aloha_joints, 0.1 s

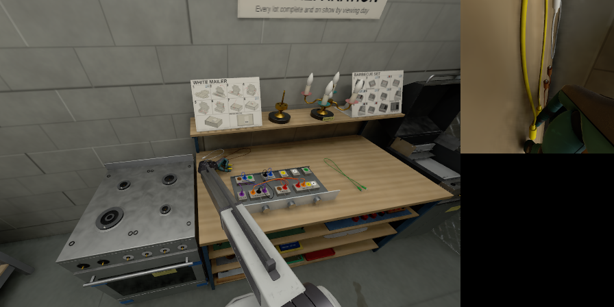R joints -10 75 316 -69 -66 30, 888 -43 11, -16 -82 -56, 97 -22 5, 7, tips 14 29 122, 15 66 123, 6 36 86, -9 31 79, -18 32 70. Torso joints 692. Base. Camera 39 152 825, 77 -18 -61, -23 -97 0
[-0.177, 1.314, 0.316, -1.207, -1.145, 0.521, 0.08, 0.014, 0.029, 0.122, 0.015, 0.066, 0.123, 0.006, 0.036, 0.086, -0.009, 0.031, 0.079, -0.018, 0.032, 0.070, 0.692, 0.000, 0.000, 0.000]

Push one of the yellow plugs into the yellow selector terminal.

[-0.177, 1.311, 0.317, -1.207, -1.143, 0.524, 0.08, 0.015, 0.029, 0.122, 0.015, 0.066, 0.123, 0.006, 0.036, 0.086, -0.009, 0.032, 0.077, -0.018, 0.032, 0.071, 0.692, 0.000, 0.000, 0.000]
